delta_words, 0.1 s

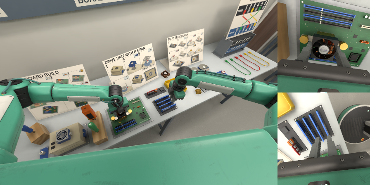R 214 580 369, 0 100 1, 18 1 -98, 18. L -119 644 307, -1 100 0, 90 1 43, 59. Base. Camera 1581, 0 81 59, 100 0 0

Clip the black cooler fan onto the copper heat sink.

R right 0 tipaway 0 L right 3 down 10 near 1 tipaway 0 close 10 B500500500
